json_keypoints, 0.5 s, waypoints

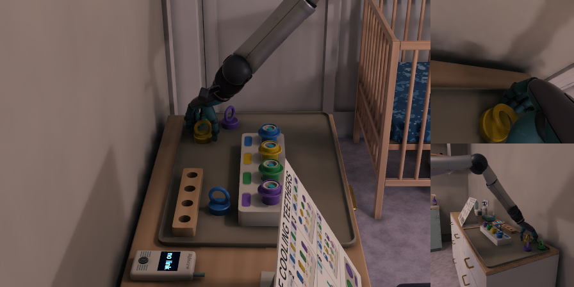R 729 -161 28, 0 0 -100, 76 -64 0, 65, tips 15 7 124, 21 87 126, 4 87 125, -12 87 122, -27 89 109. Base. Camera 665 1368 839, 2 -87 -48, -100 0 -4
{"arm": {"points": [728.6, -160.8, 148.1, 696.3, -133.7, 28.0, 761.1, -188.3, 28.2], "thumb": [15.1, 7.0, 124.3], "index": [20.8, 86.9, 125.5], "middle": [4.1, 86.7, 125.4], "ring": [-12.5, 87.5, 121.6], "little": [-27.1, 89.4, 108.9]}, "base": [0.0, 0.0, 0.000]}

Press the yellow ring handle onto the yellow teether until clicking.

{"arm": {"points": [728.6, -160.3, 144.0, 702.8, -138.4, 23.9, 755.1, -182.5, 24.1], "thumb": [15.2, 15.4, 124.4], "index": [20.8, 78.1, 125.6], "middle": [4.1, 77.0, 125.4], "ring": [-12.4, 77.7, 121.6], "little": [-27.0, 77.3, 109.0]}, "base": [-0.1, 0.1, 0.000]}
